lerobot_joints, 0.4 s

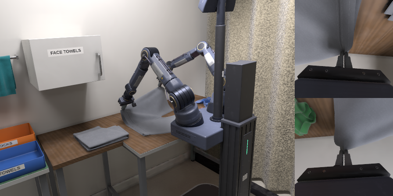R joints 1 48 13 75 -62 32 45, 709 -178 207, 61 -2 -79, 3 100 0, 4. L joints -15 52 -32 90 -102 -8 99, 655 240 108, 61 -2 -79, 4 100 0, 3. Torso joints 538. Base. Camera -787 1056 665, 77 -57 -28, -60 -80 -6
{"right_j1.pos": 1.5, "right_j2.pos": 47.9, "right_j3.pos": 12.5, "right_j4.pos": 75.2, "right_j5.pos": -61.8, "right_j6.pos": 32.5, "right_j7.pos": 45.5, "right_grip.pos": 4, "left_j1.pos": -14.9, "left_j2.pos": 52.5, "left_j3.pos": -31.5, "left_j4.pos": 90.5, "left_j5.pos": -102.0, "left_j6.pos": -8.0, "left_j7.pos": 99.1, "left_grip.pos": 2, "t1.pos": 538.1, "forward.pos": 0.0, "left.pos": 0.0, "turn_left.pos": 0.0}

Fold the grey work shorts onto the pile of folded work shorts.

{"right_j1.pos": -0.7, "right_j2.pos": 38.2, "right_j3.pos": 11.1, "right_j4.pos": 86.1, "right_j5.pos": -63.9, "right_j6.pos": 31.2, "right_j7.pos": 51.0, "right_grip.pos": 3, "left_j1.pos": -7.7, "left_j2.pos": 45.1, "left_j3.pos": -19.1, "left_j4.pos": 95.6, "left_j5.pos": -101.7, "left_j6.pos": 0.1, "left_j7.pos": 91.6, "left_grip.pos": 3, "t1.pos": 537.8, "forward.pos": 0.1, "left.pos": -0.1, "turn_left.pos": 0.0}
